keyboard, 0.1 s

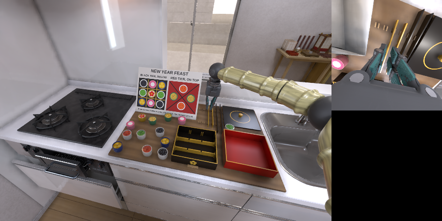R 278 554 765, 0 100 0, 98 0 -22, 14. Base. Camera 653, 0 61 79, 100 0 0

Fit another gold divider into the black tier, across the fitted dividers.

> d1 f4 s3
